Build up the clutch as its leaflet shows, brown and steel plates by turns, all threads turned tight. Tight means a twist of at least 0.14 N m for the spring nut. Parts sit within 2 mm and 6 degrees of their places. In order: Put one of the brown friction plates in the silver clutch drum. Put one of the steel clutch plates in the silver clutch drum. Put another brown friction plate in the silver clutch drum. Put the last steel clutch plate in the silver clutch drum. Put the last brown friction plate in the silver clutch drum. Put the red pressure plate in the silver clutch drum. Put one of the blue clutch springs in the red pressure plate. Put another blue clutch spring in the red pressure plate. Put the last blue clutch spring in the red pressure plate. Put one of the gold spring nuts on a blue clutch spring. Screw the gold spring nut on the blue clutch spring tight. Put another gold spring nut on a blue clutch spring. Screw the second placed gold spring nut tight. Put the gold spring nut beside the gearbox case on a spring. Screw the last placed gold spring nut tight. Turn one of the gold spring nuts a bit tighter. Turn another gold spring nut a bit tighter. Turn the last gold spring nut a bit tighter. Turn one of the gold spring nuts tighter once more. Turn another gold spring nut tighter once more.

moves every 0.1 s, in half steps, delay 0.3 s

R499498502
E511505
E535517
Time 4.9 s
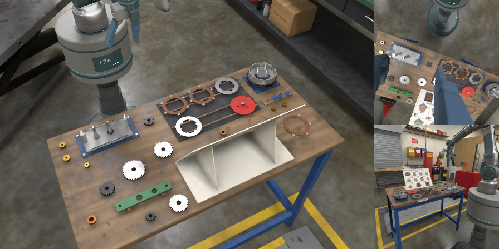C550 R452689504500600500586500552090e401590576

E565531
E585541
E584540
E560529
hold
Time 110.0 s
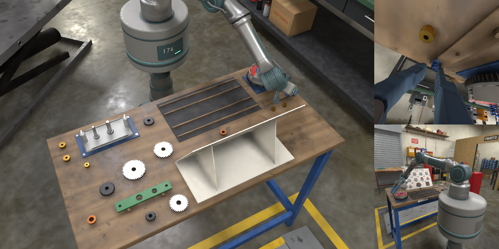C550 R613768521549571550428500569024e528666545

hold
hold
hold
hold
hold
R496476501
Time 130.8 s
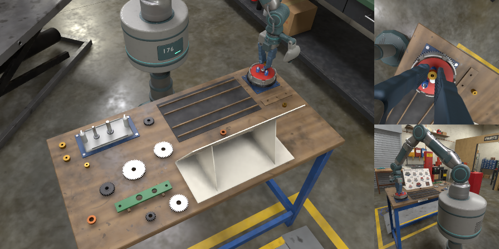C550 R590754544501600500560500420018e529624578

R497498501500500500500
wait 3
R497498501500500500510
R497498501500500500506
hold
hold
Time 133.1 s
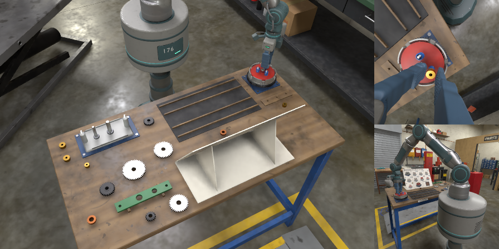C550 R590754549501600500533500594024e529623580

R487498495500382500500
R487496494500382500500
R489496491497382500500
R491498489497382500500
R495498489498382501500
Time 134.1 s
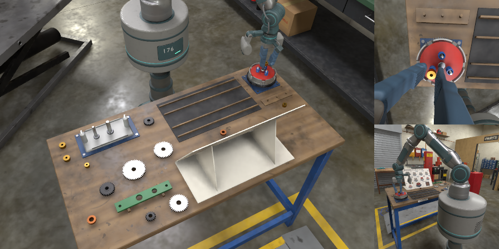C550 R586754545501600501405501468024e527622579

R500496500
hold
R497496503500536500500
R496496507501584499500
R496496510501614498500
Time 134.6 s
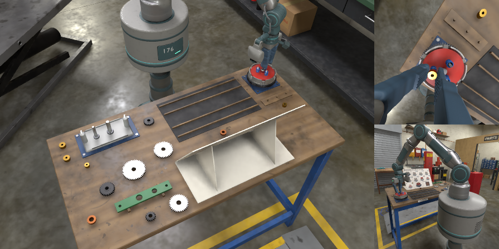C550 R587754544501600500432500427018e527622578

R498496511501620498500
R501496511502620499500
R501496510502620498500
R503496510502620498500
R506496509501620497500
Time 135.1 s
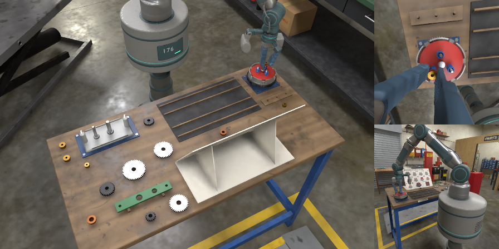C550 R586754546500600499400500503018e527622579

R507496507502620499500
R509496505501620499500
R508496502501620498500
R508498500501620496500
R508498499500620496500
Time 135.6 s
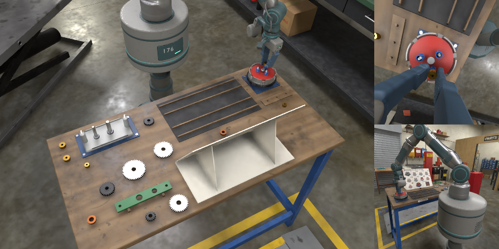C550 R587754548499600500460500592018e528622580

R508498497500620498500
R507498495500618500500
R504498495501618497500
R503498494500620497500
R501498494501620498500
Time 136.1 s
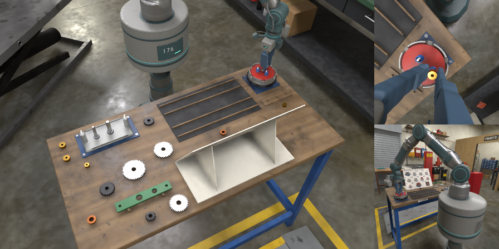C550 R590754547500600500565500576018e529623580

R498498493500618500500
R496498494500618500500
R495498495500618500500
R493498494500618500500
R495498496500584500500
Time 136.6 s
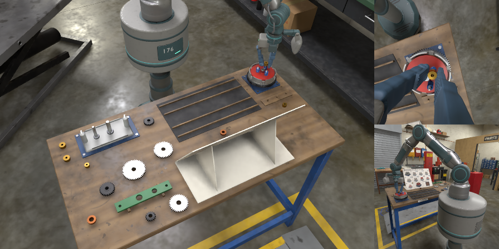C550 R590755545500600500597500474018e529624579

R497498500500536500500
hold
hold
R497498501500500500500
hold
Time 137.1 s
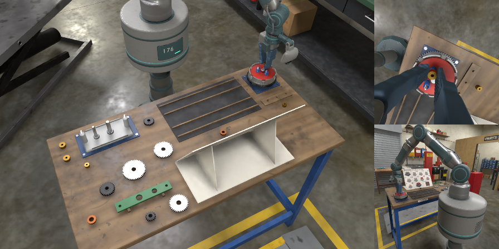C550 R590755544501600500556500417018e529624578

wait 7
R497496501500500500510
R497496501500500500506
hold
hold
R499498502500480500500
R505498503498434499500
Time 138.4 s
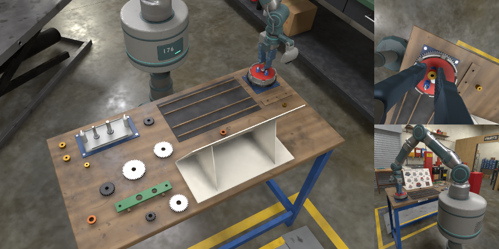C550 R590754544500600500556500417028e529624578

R508496506498396499500
R507496510500384500500
R502498511500382500500
R497498511500382500500
R495496513500382500500
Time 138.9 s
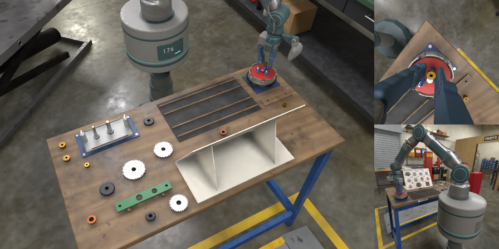C550 R591754544501600500586499449024e529624579

R493496511500382500500
R490496511498382499500
R489496510498382499500
R487498507500382500500
R486498504501382502500
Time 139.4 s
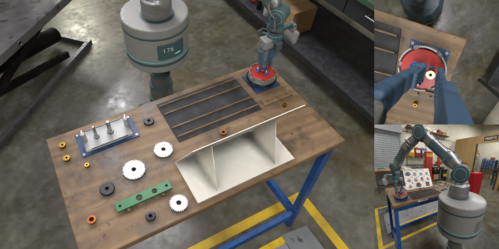C550 R591754547500600500584500555024e530624580

R485498501500382500500
R486498499498382500500
R486498496498382500500
R488496493499382502500
R489496491499382502500
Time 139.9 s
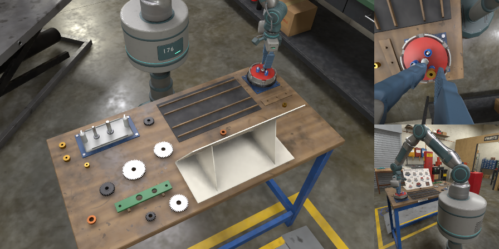C550 R588754549501600500487500599024e528622580

R490496490500382500500
R494496490500382500500
R496496489497382499500
R501498490498380500500
R505498493498380500500
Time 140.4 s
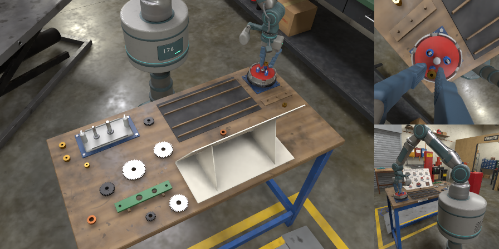C550 R586755547501600500405500532024e527621579

R506498496498400499476
R501498498498448499500
R500498500500486500500
hold
hold
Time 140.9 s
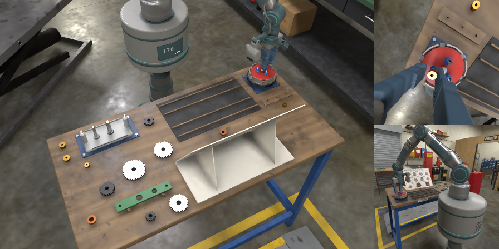C550 R587754544500600500427500432024e527622578

hold
R499496501500518497500
R497496506500564497500
R497498509501604499500
R498498511503618499500
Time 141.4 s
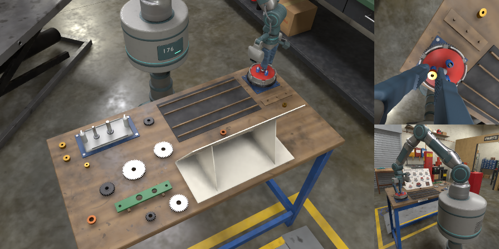C550 R587754544500600500430500428018e528623578

R500498511503620499500
R502498511502620498500
R503498510502620498500
R505498509501620498500
R507498508501620497500
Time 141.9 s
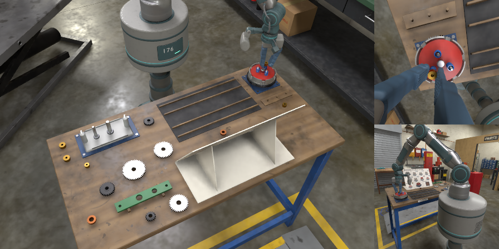C550 R586755546500600500401500517018e528622579

R508498506501620499500
R509498504501620498500
R510498502501620498500
R508498499501620496500
R508498497500618496500
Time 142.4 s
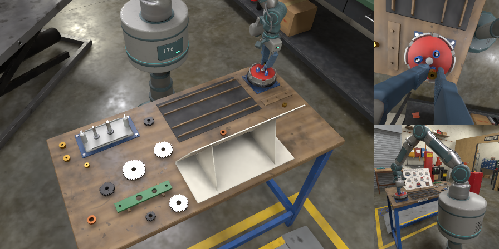C550 R588755548499600500473500596018e528622580

R507498496499618498500
R506498494502620499500
R505498493500620497500
R503498492500620497500
R501498492499620497500
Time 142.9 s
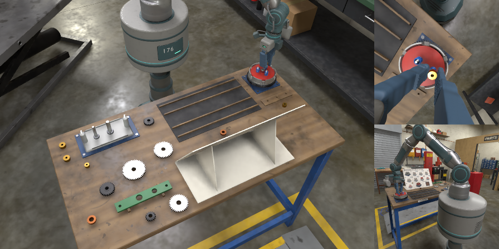C550 R590755547500600500574500567018e529623580

R497498491500620498500
R496498492500620500500
R494498493500620500500
R495498496500602500500
R496498498500556500500
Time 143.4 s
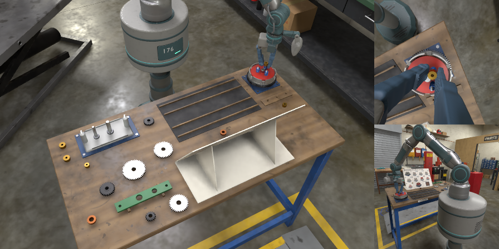C550 R590755545501600500592500462018e529624579

hold
hold
R497498501
hold
hold
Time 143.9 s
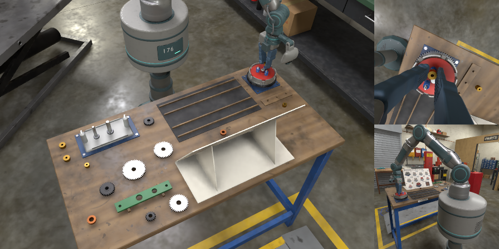C550 R590755544500600500557500418018e529624578

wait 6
R497496501500500500510
R497496501500500500506
hold
hold
R499498502500478500500
R505498503498432499500
R511498506498396499500
R507496510500382500500
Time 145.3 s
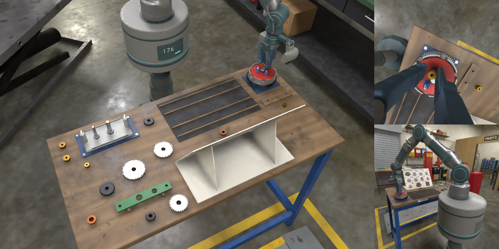C550 R590755544500600500558500419024e529624578

R500496512500382500500
R497496511500382500500
R495498512500382500500
R492498511500382500500
R489498511500382500500
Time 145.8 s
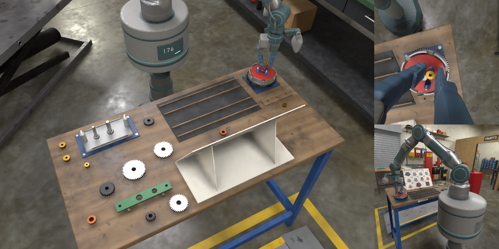C550 R591755546501600500600499504024e530624579

R489496509500382500500
R487496507500382500500
R486496504500382500500
R485498500500382500500
R486498499498382500500
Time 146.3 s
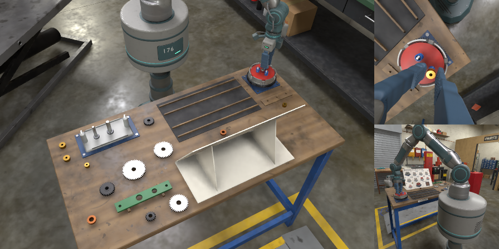C550 R590755548501600500540500592024e529623580

R486498496498382500500
R488496493500382500500
R490496490500382500500
R490498490497382500500
R494498490498380501500
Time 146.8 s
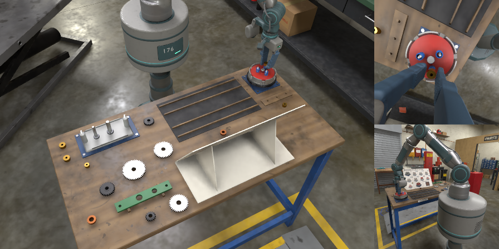C550 R587755548501600500435501576024e528622580

R497496490498380501500
R501496490498382500500
R505498493498382500500
R506498496500404500476
R503498499500452500500
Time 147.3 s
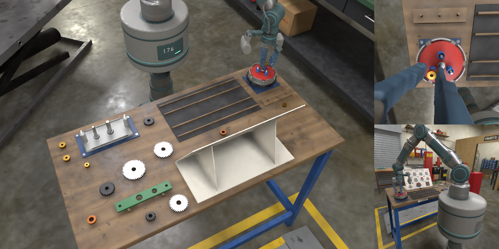C550 R586755545501600500404501474024e527622579

hold
R499498501499500499500
hold
hold
R497498503501524499500
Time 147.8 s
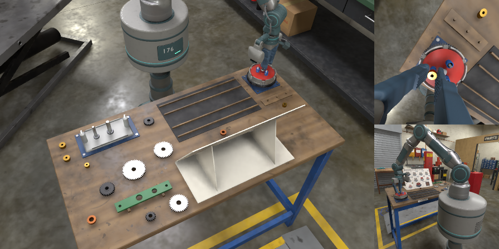C550 R587755544500600500432500427018e528623578

R497498506501570499500
R496498510501606499500
R498498511501618498500
R500498511503618499500
R503498510502618498500
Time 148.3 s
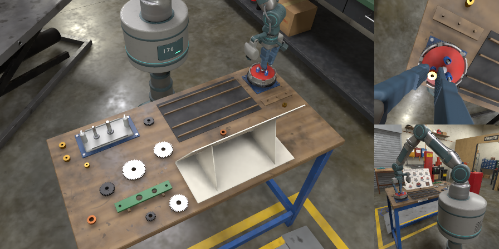C550 R586755545500600500411500454018e528623578

R505498510502620498500
R507498508501620497500
R509498507501618497500
R508498506500618497500
R509498504501618498500
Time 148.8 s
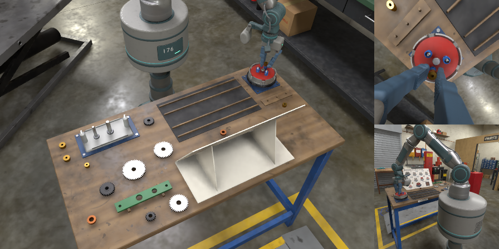C550 R586755547500600500420500561018e528622580

R510498502501618498500
R510498499501618496500
R510498497500620496500
R509498495499620498500
R508498493501618497500
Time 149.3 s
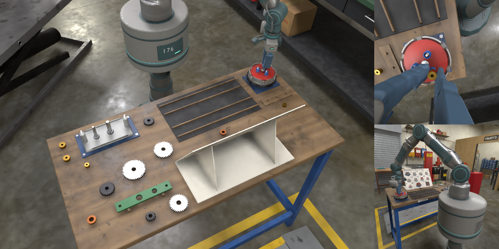C550 R589755548499600500519500598018e529623580

R506498492500618497500
R504498491499620497500
R502498490501620498500
R499498492500618498500
R495498492500618498500
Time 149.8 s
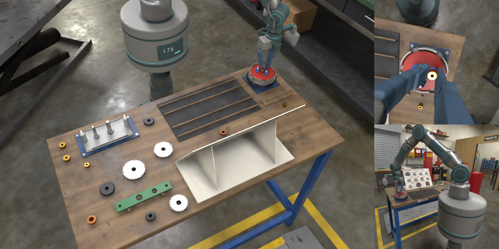C550 R590755546500600500597500525018e530624579

R494498494500620500500
R494498494500598500500
R496498498500550500500
hold
hold
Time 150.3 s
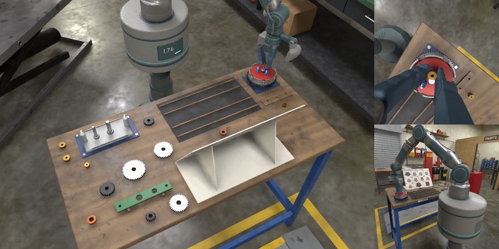C550 R590755544501600501566500425018e529624578

R500498500500498500510
R500498500500498500506
hold
hold
R496496502500494500500
R501496503498458499500
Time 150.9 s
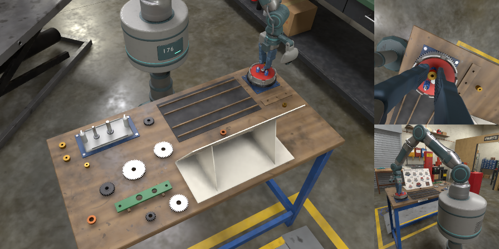C550 R590755544501600500556500417018e529624578

R505496503498414499500
R506496505499390501500
R503496510498386501500
R499498512500386500500
R496498511500386500500
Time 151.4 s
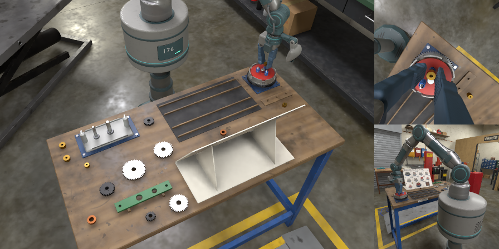C550 R591755544501600500580499440024e530625578

R494496510500388500500
R494496511500388500500
R491496511500386500500
R488498509500386500500
R487498506500386500500
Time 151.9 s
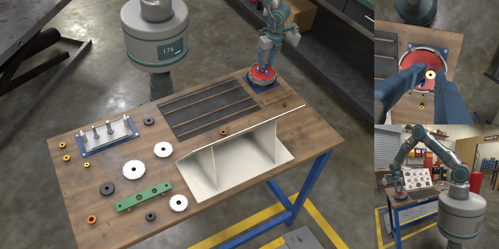C550 R591755547500600500591500542024e530624580

R486498503500388500500
R485496500500388500500
R486496499498386500500
R486498496498386500500
R487498495499388502500
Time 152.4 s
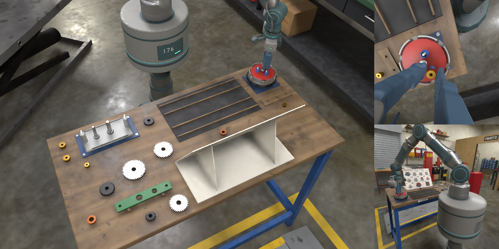C550 R589755549501600500507500600024e529622580

R489496491499388502500
R493496490500386500500
R494496490500386500500
R497498491498386501500
R501498492498386500500
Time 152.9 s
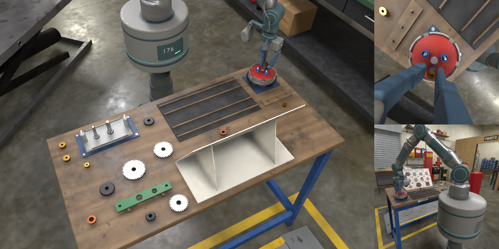C550 R586755547501600500416500554024e527622580

R505498492498392500476
R504498495498430499500
hold
R499496502
R499496502501506498500
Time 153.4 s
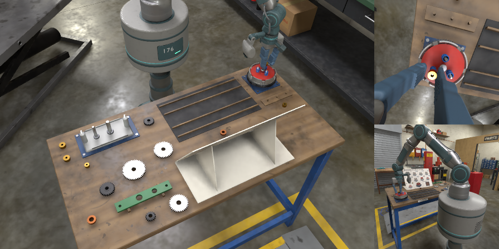C550 R586755545500600500412500452024e528623578

R498496506501544498500
R497496508501590498500
R499496511501612498500
R501496511501616498500
R503496510502616498500
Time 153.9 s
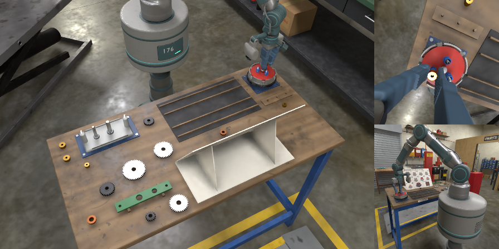C550 R586755544500600500411500454018e528623578

R504496510502616498500
R507496508501616497500
R507496507501616497500
R510496507500616497500
R510496504501618498500
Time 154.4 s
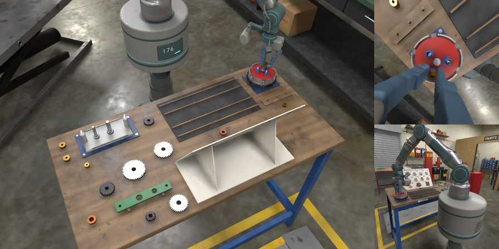C550 R586755547500600500417500555018e528622579

R511496499501618496500
R509496495500616496500
R507496493500616498500
R506496492499618498500
R504496491499618498500
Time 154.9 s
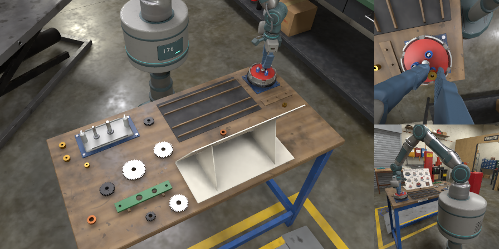C550 R588755548500600500511500599018e529623580

R502496490500618497500
R500496490499618497500
R497496490500618500500
R495496491500618500500
R494496494500612500500
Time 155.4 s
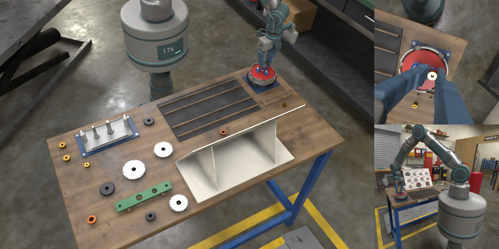C550 R590755547500600501593499537018e530624579

R493496498500582500500
R493496499500546500500
R493496500500520500500
hold
hold
